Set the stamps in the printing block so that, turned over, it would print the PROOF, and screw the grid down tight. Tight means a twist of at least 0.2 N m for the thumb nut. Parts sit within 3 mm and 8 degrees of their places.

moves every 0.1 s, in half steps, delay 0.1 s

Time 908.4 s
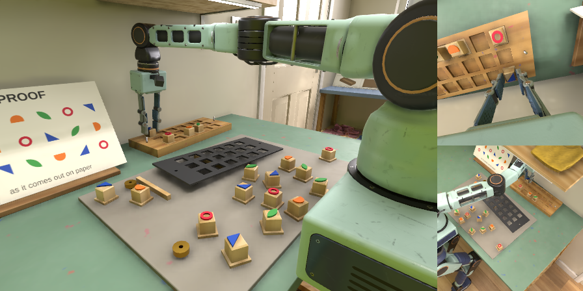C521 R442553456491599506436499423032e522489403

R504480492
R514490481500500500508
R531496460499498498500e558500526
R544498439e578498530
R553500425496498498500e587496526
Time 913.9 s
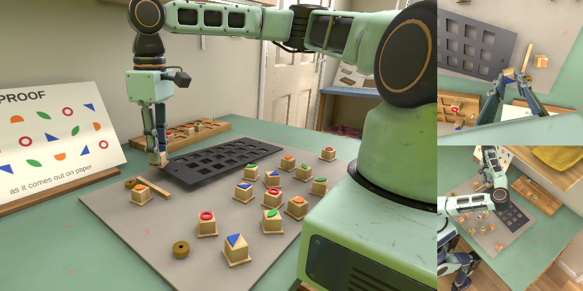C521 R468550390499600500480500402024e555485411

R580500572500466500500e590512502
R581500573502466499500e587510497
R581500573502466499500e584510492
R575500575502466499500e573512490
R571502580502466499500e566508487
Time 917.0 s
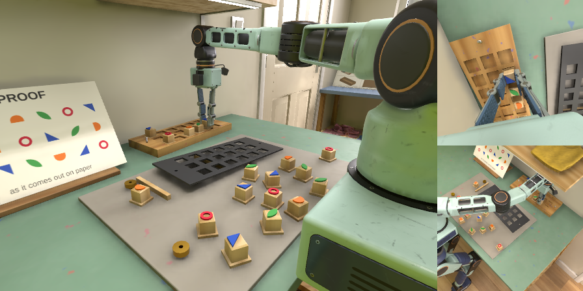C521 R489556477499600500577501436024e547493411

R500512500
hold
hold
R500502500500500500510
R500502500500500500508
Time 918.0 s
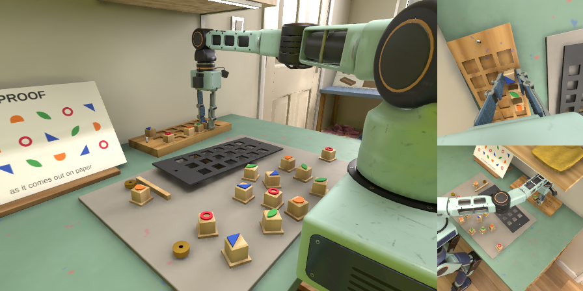C521 R489556477499600500577501436032e547493411

R500460500
R502462499
R508474494
R520486487498500501508
R545494470498502501500e578502508
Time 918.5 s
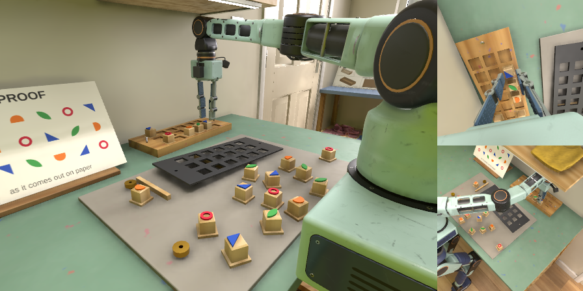C521 R491548475499600500577501436033e551488411

R569498451500506500500e614506505
R585500440500508500500e632508495
R589500435498506501500e624504487
R592502433497506499500e617504477
R592502433497508499500e608506471
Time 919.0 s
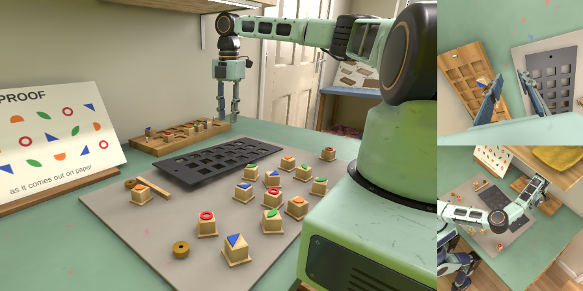C521 R513548460499600502573502432041e585490408

R591498434497508499500e604506464
R591500434496508501500e599506457
R591502431496506501500e595506451
R591502434496506498500
R592500433496508498500e588472434
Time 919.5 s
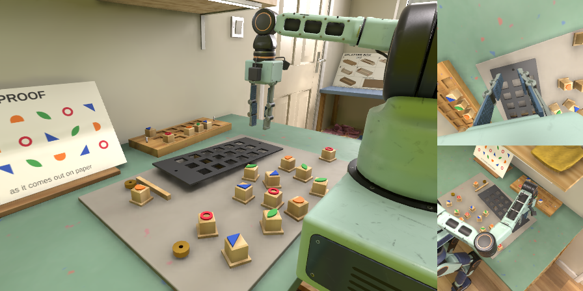C521 R537548442499600502568502427041e612491395

R592500433497508499500e585472426
R592500433497508499500e582490421
R592502433497508499500e577504417
R591504434497506499500e569506413
R584508439497506499500e560510414
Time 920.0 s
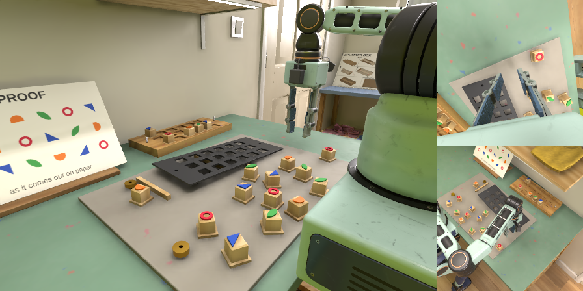C521 R562548423499600502563502423041e634488372

R575512447e548514422
R557518459497502499500e534516439
R537520473
R518512488
hold
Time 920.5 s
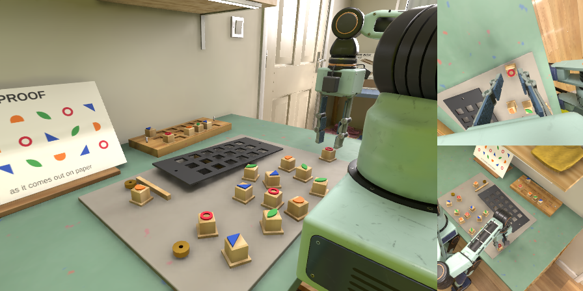C521 R576552414499600501561501421041e643491356

hold
hold
R500516500500502500500
R500530500
R498534501
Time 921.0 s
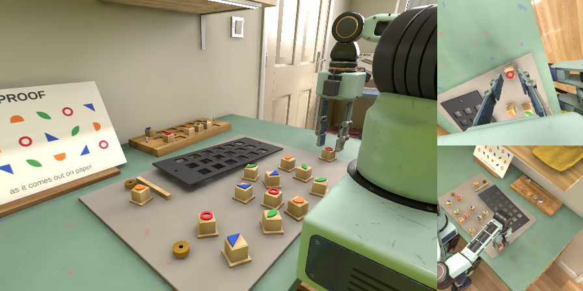C521 R576556414500600501561501421041e643493356

R500530500
R500518500
hold
hold
R500500500500500500473
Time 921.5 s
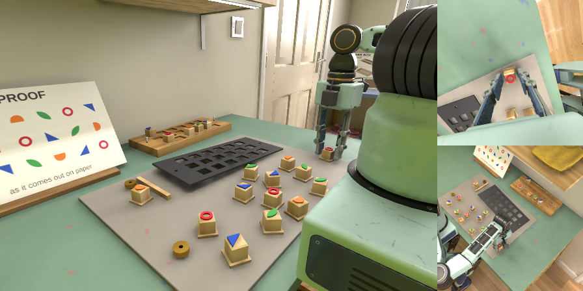C521 R576560414500600501561501421041e643494356

Re500508500
hold
hold
hold
hold
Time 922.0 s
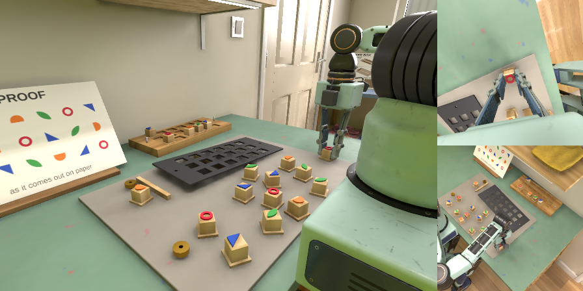C521 R576560414500600501561501421024e643495356

R500498500
R500480500
R496460501
R482448502e489472519
R463450506e480472538
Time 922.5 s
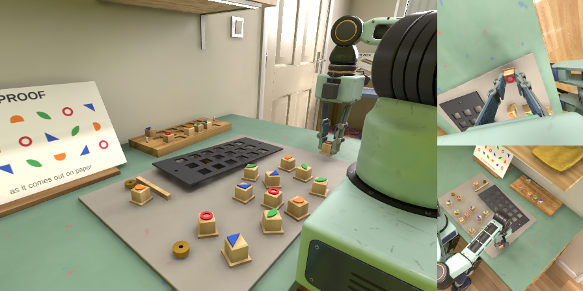C521 R574552414500600501561501420024e642491358

R432468510500498500500e466478561
R407482512500494500500e451484581
R396492514500494500500
R392498515500494500500
R391500513501494502500e427490581
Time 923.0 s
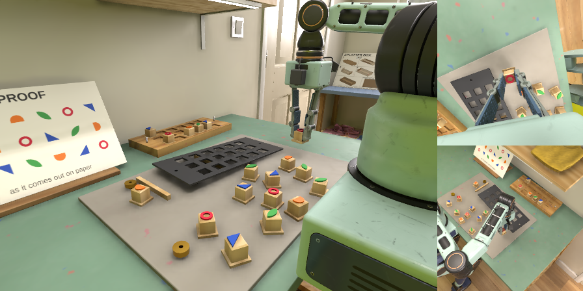C521 R550548417501600500564500423024e629485379

R391500513501494502500e422496577
R394500514501494502500e423498569
R392500515501494502500e414494565
R392500515501494502500e409496559
R391500513501494502500e408498553
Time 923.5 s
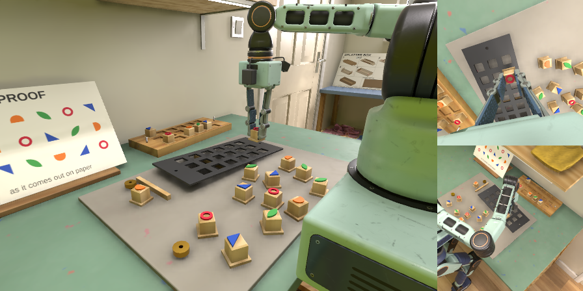C521 R520547421500600500568500427024e605483398

R391500513501494502500e405496545
R389500514501494502500e403498539
R392500515501494502500e399500532
R392500515501494502500e399502525
R392500515502494503500e399500518
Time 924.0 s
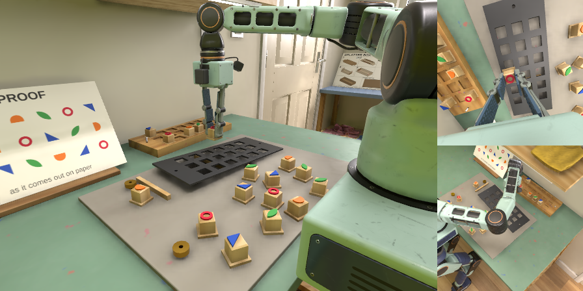C521 R490547425500600499572499431024e576483409

R392500515502494503500e397504512
R393500517502494503500e395506506
R391500518501494502500e392506498
R395498516e394502489
R399500515504496502500e395504484
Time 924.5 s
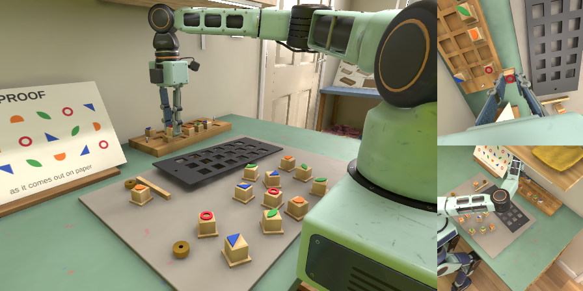C521 R460547429500600498576499434024e546484410

R412500513504496502500
R430500511
R458500509
R482500505501498502500
hold
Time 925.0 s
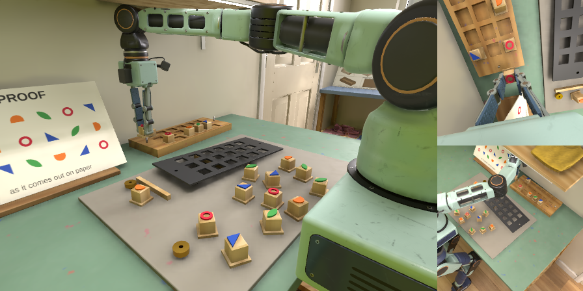C521 R444547431499600499577500436024e529484405

hold
hold
R501500502
hold
B499498500
B499494500
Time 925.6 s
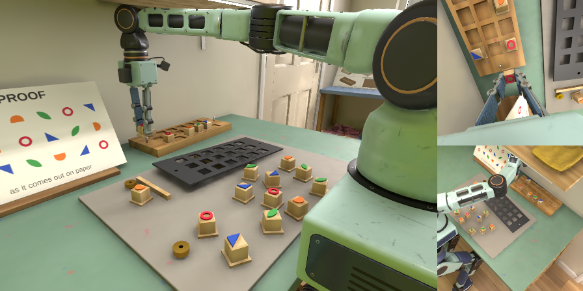C521 R445547431499600499577500436024e529485405

B500490500
B500486500
B500482500
B500478500
B500474500
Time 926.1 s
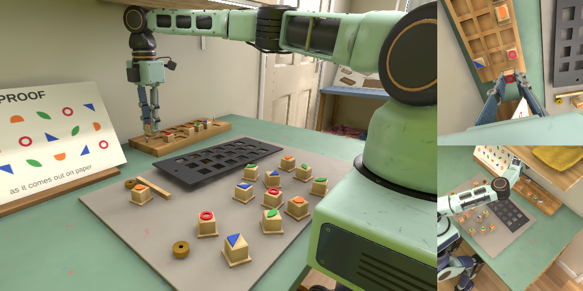C521 R450547437499600499577500436024e535485411

B499472500
B499469500
B500467500
B500465500
B499464501
